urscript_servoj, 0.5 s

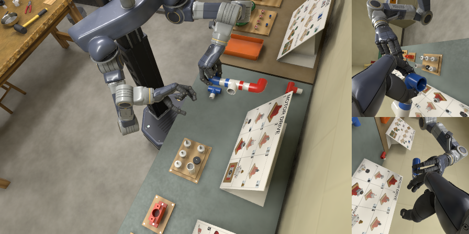R joints 33 50 -19 115 73 -88 -77, 501 -133 337, 85 22 -47, -17 97 15, 52, tips 15 13 125, 24 80 125, 6 81 126, -10 40 66, -22 39 60. L joints 27 94 -55 84 102 -84 -56, 498 14 345, 44 -12 -89, 31 95 3, 25, tips 15 -24 124, 25 -64 125, 6 -64 125, -10 -43 56, -22 -42 51. Torso joints 557. Base. Camera 886 -389 1072, -45 22 -87, 68 72 -16
servoj([0.5733, 0.8643, -0.3298, 2.0089, 1.2813, -1.5373, -1.3489]) # right
rq_move(116) # right
set_thumb([0.015, 0.013, 0.125]) # right
set_index([0.024, 0.080, 0.125]) # right
set_middle([0.006, 0.081, 0.126]) # right
set_ring([-0.010, 0.040, 0.066]) # right
set_little([-0.022, 0.039, 0.060]) # right
servoj([0.4693, 1.6401, -0.9512, 1.4660, 1.7876, -1.4646, -0.9802]) # left
rq_move(188) # left
set_thumb([0.015, -0.024, 0.124]) # left
set_index([0.025, -0.064, 0.125]) # left
set_middle([0.006, -0.064, 0.125]) # left
set_ring([-0.010, -0.043, 0.056]) # left
set_little([-0.022, -0.042, 0.051]) # left
set_torso([0.557])
set_base([0.000, 0.000, 0.0000])

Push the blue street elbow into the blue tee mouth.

servoj([0.5734, 0.8595, -0.3314, 2.0116, 1.2788, -1.5365, -1.3506]) # right
set_little([-0.021, 0.039, 0.060]) # right
servoj([0.3884, 1.6887, -0.8600, 1.2323, 1.9512, -1.4730, -0.8003]) # left
rq_move(228) # left
set_thumb([0.018, -0.056, 0.113]) # left
set_index([0.021, -0.044, 0.119]) # left
set_middle([0.005, -0.051, 0.120]) # left
set_torso([0.558])
set_base([0.000, 0.000, 0.0001])
